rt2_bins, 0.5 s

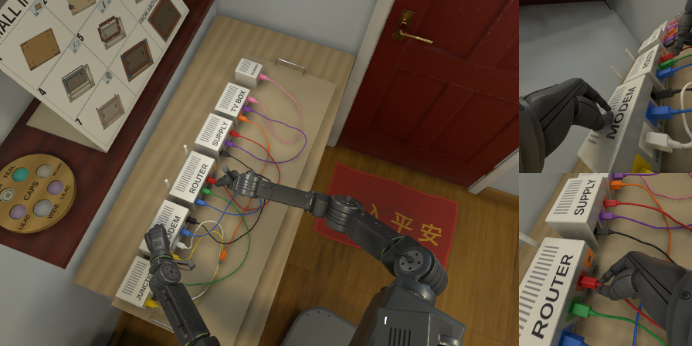R 693 -263 50, 62 45 -64, 10 -86 -51, 0, tips 13 34 105, 16 48 106, 5 36 60, -8 34 54, -18 33 49. L 732 -15 105, 37 -32 -87, -67 56 -49, 0, tips 14 -35 101, 13 -50 105, 5 -37 62, -8 -33 56, -18 -33 50. Base. Camera 307 168 1397, 20 -36 -91, -85 -53 3

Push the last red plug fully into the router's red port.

0 133 131 129 128 128 128 255 128 129 127 128 126 127 128 128 125 128 128 126 128 128 125 128 128 125 128 128 128 141 128 128 128 128 128 128 128 128 128 128 128 128 128 128 128 128 128 128
